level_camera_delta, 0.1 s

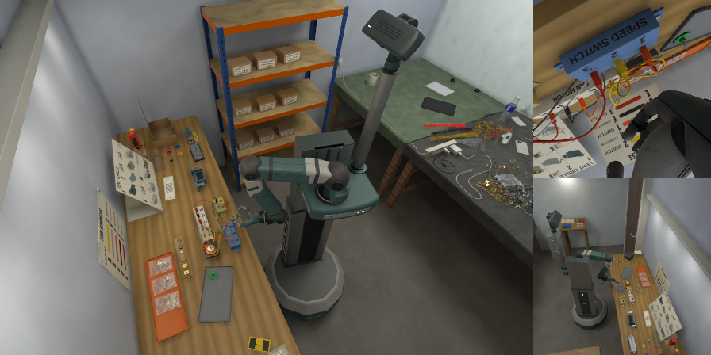R -167 1161 802, -81 -14 57, -58 41 -71, 17, tips 17 24 106, 17 70 108, 6 44 75. Base. Camera 1311, 0 75 67, 100 0 0

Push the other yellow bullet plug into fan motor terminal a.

done
